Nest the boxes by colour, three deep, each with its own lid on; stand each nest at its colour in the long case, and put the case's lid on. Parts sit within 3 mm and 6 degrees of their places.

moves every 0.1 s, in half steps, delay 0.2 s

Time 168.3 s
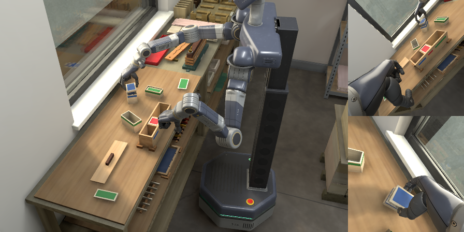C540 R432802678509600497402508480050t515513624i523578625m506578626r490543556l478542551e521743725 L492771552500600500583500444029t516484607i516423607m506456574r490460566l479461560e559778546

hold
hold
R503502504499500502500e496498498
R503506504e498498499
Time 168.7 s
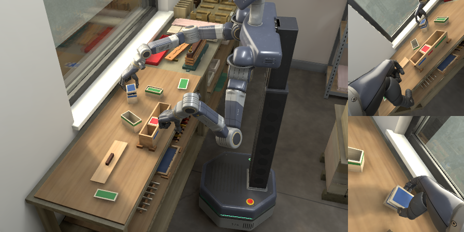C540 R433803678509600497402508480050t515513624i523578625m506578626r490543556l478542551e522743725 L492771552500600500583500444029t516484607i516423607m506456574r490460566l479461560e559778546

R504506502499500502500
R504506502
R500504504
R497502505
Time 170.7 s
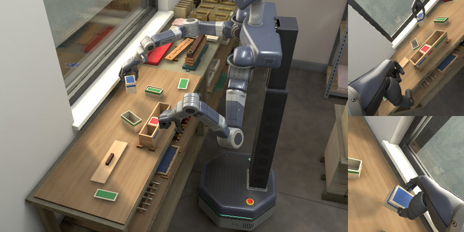C540 R433785677498600501402498480050t514513624i523578625m506578625r490543556l478542551e522736731 L492771552500600500583500444029t516484607i516423607m506456574r490460566l479461560e560778545

R525412468500502500500
R533420456
R542438443498504499500
R549458433498506499500t501522496
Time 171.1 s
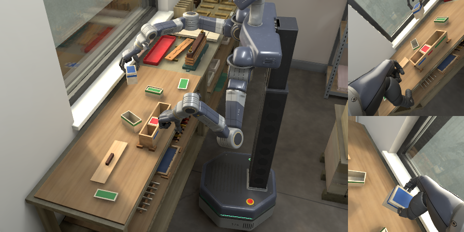C540 R437765671498600501402498481050t514513624i523578625m506578625r490543556l478542551e521725730 L492771552500600500583500444029t516484607i516423607m506456574r490460566l479461560e560778545

R553478426501504498500
R554490424501504498500e488480465
R554498429498506499500
R548498435
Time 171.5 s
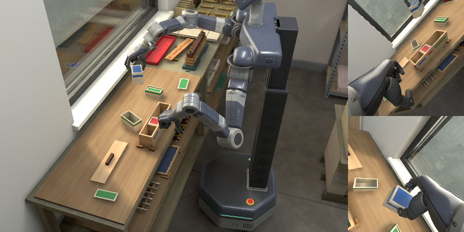C540 R448758655499600501401499485050t514512624i523578625m506578625r490543556l478542551e519720725 L492771552500600500583500444029t516484607i516423607m506456574r490460566l479461560e560778545

R539500448501502498500
R529498465501502498500
R515498483 L502498501
hold
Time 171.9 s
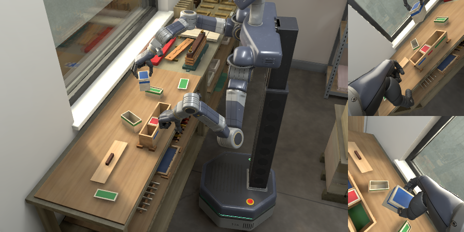C540 R458758641500600501401500488050t514512624i523578625m506578625r490543556l478542551e516717716 L492771552500600500583500444029t516484607i516423607m506456574r490460566l479461560e560778545

hold
hold
hold
hold
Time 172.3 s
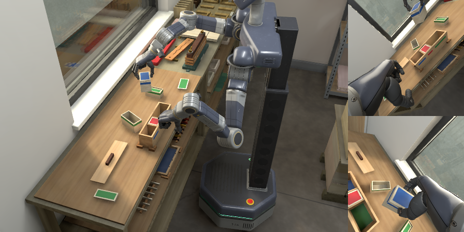C540 R458758641500600500401500488050t514512624i523578625m506578625r490543556l478542551e516717716 L492771552500600500583500444029t516484607i516423607m506456574r490460566l479461560e560778545

B500506494
B500517483
B501530472
B502540463
B502547455
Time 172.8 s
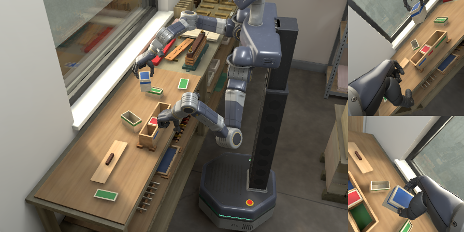C540 R458758642500600500400500490050t514512624i523578625m506578625r490543556l478542551e517717715 L490770552500600500582500442029t516484607i516423607m506456574r490460566l479461560e557778543

B502552450
B502554449
B503552450
B503547454
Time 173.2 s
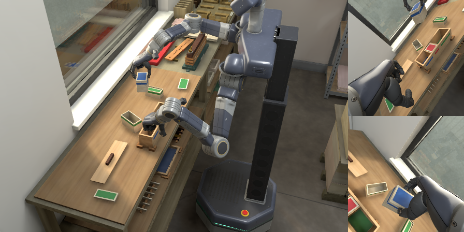C540 R454758640500600500400500503050t514512624i523578625m506578625r490543556l478542551e523717705 L474771547500600500573500432029t516484607i516423607m506456574r490460566l479461560e540778530

B502541460
B501532468
B501522479
B500510491
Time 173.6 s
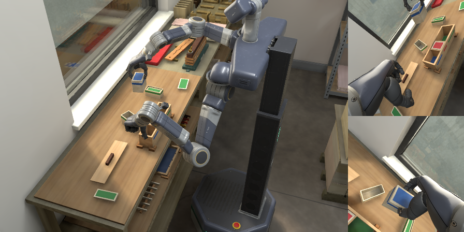C540 R449758640500600500402500518050t514512624i523578625m506578625r490543556l478542551e528717695 L456771545500600501563500422029t516484607i516423607m506456574r490460566l479461560e519778519

hold
hold
hold
hold
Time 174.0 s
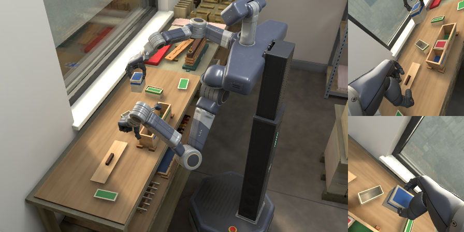C540 R448758640500600500402500522050t514512624i523578625m506578625r490543556l478542551e529717693 L451771545500600500560500420029t516484607i516423607m506456574r490460566l479461560e513778516

L500502496500500500500
hold
hold
hold
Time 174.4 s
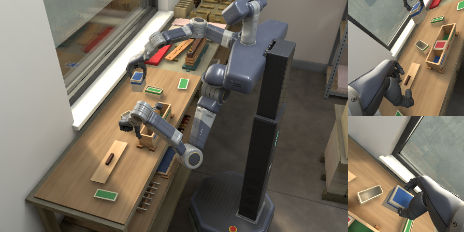C540 R449758640500600500402500522050t514512624i523578625m506578625r490543556l478542551e529717692 L451771545500600500560500420029t516484607i516423607m506456574r490460566l479461560e513778517

hold
L491498500500492500500
R504498496 L478498500500484500500e496490491
R509498478500502500500 L465498503500478500500e495484484
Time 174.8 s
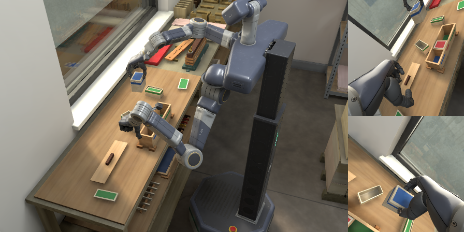C540 R449758641500600500402500522050t514512624i523578625m506578625r490543556l478542551e529717692 L452771545500600500560500420029t516484607i516423607m506456574r490460566l479461560e513778516

R513498455500504500500 L459498502499472502500e489486490
R522498430499504497500 L454498502499468502500
R526498412499506497500 L452498503500468500500
R529498403499508497500 L449498503500466500500
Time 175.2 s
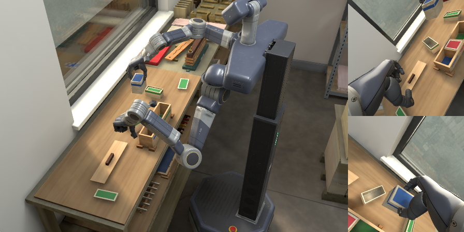C540 R450758635500600500403500523050t514512624i523578625m506578625r490543556l478542551e527717689 L444771545500600500572500431029t516484607i516423607m506456574r490460566l479461560e512775514

R531500399499508497500e472490426 L451498504499466502500
R531506399499506497500e475492420 L452498503499466502500
R530516401499506497500e478504415 L452496503499466502500
R528538409499506497500e483520422 L451496504499468502500
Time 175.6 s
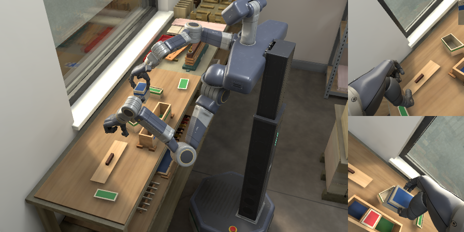C540 R456758614503600499404503528050t514512624i523578625m506578625r490543556l478542551e521715675 L432771546501600500587499452029t516484607i516423607m506456574r490460566l479461560e506773516

R524558420499504497500e489526432 L451498504499468502500
R519572445498504499500 L453498503499468502500
R513576466 L458498504499472502500
R508564484 L469496504499478502500
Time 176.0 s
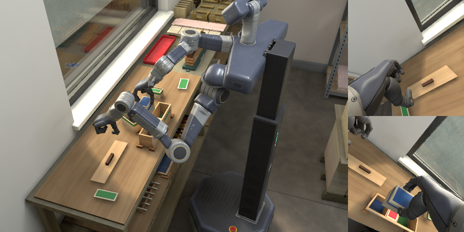C540 R461766594505600499405505532050t514512624i523578625m506578625r490543556l478542551e517718658 L420771546500600500597500475029t516484607i516423607m506456574r490460566l479461560e500770518

R506548496 L480498504500484500500
R504528500 L491498500
R504514500 L500498500501498503500
R503504499500500500500
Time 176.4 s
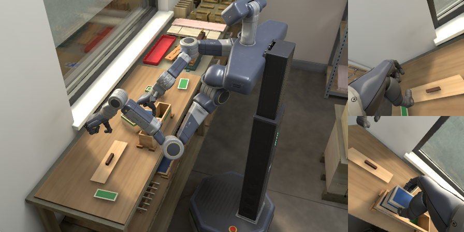C540 R463781589505600498406505533050t514513624i523578625m506578625r490543556l478542551e517726654 L412771547501600500600499493029t516484607i516423607m506456574r490460566l479461560e495767520

hold
hold
hold
hold
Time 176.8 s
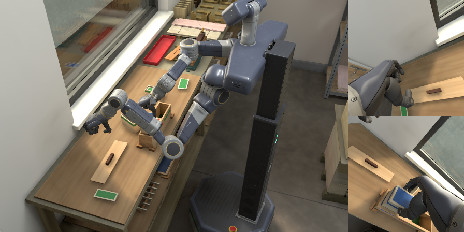C540 R463783588505600498406505533050t514512624i523578625m506578625r490543556l478542551e517728654 L412771547500600500600500494029t516484607i516423607m506456574r490460566l479461560e495767521

R504500502
R502502501
R501506503e499494497
R502506501502500501500e500494496
R502504501e501506494
R503504499e501508494
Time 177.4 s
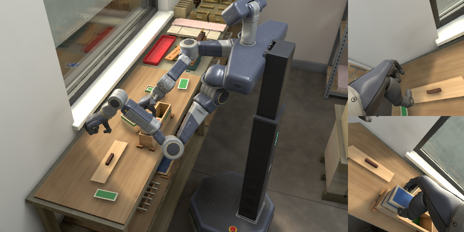C540 R463784589505600498406505533050t514512624i523578625m506578625r490543556l478542551e517727654 L412771547500600500600500494029t516484607i516423607m506456574r490460566l479461560e495768521

R502504496e500504491
Re499500493
R500498500 L502496501
R504502500502500505500
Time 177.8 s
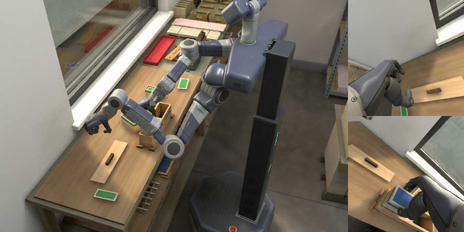C540 R462785588505600499406505533050t514512624i523578625m506578625r490543556l478542551e517728653 L412771547500600500600500494029t516484607i516423607m506456574r490460566l479461560e495767521

R509504500503500508500
R512508499503500508500
R509508500502500505500
R506508501501500503500
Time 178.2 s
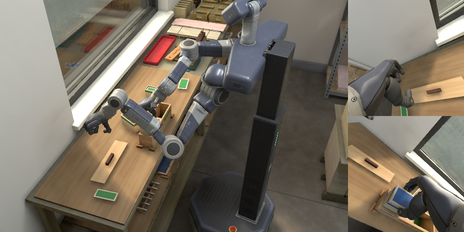C540 R463786588501600500406501533050t514512624i523578625m506578625r490543556l478542551e517729652 L412771547500600500600500494029t516484607i516423607m506456574r490460566l479461560e495767521

R504506502
R504502502
hold
hold
